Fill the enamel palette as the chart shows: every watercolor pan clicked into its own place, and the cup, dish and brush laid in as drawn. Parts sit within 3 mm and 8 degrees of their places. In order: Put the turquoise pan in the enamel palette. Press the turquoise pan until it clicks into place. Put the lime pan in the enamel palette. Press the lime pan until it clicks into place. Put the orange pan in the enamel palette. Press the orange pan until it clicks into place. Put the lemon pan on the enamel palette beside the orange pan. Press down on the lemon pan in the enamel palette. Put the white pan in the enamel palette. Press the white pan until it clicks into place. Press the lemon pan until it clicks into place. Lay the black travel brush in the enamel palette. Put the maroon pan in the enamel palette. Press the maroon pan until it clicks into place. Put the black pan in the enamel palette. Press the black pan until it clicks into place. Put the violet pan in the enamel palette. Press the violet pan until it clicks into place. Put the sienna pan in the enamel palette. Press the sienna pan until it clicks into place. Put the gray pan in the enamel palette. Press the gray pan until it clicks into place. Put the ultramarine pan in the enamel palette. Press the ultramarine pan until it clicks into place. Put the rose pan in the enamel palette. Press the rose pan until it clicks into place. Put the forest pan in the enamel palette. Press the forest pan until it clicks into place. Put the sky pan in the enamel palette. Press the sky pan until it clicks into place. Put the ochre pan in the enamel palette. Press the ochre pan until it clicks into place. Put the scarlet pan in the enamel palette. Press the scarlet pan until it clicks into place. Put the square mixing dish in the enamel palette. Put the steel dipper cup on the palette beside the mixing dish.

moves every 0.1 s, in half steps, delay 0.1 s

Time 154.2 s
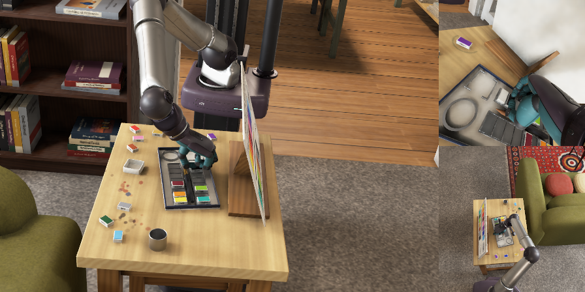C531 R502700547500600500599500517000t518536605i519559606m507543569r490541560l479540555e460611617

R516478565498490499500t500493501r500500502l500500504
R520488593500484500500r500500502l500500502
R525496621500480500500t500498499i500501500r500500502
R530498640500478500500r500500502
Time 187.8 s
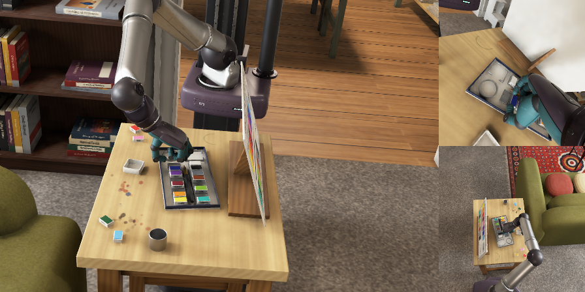C531 R482697552500600500598500517019t517523607i517571608m506543573r491540565l479539559e455611625

R415498616500498500500t500498499r499500502
R409500625
R412500624
R422500608e484484584
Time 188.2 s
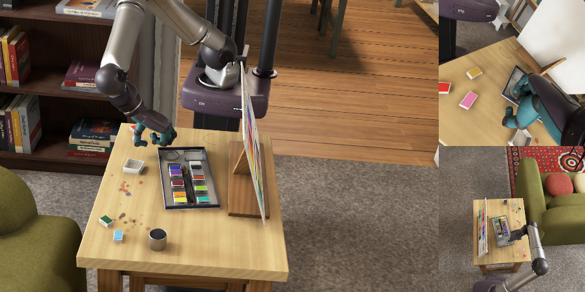C531 R470697568500600499598500518021t517522606i517572608m506544574r490540566l478539560e452607636

R437500589e489490567
R457504562500498500500
R473506539
R487508521
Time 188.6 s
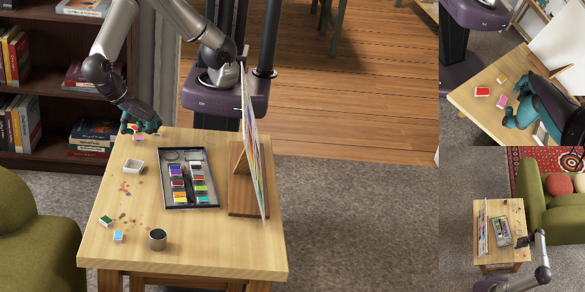C531 R460697582500600499598500519021t517522606i517572608m506544574r490540566l478539560e451604648

R494506510
hold
R501502503
hold
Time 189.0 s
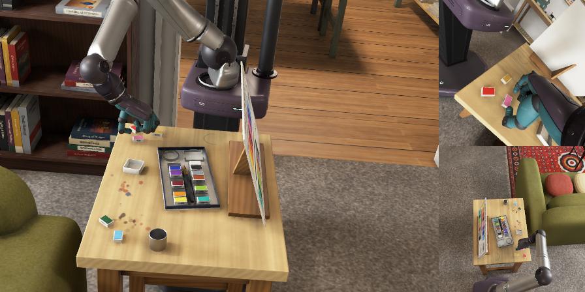C531 R459698583500600499598500519021t517522606i517572608m506544574r490540566l478539560e450605650

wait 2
R501510503
R501520503
R501526503
R502524501t500505500i501495500
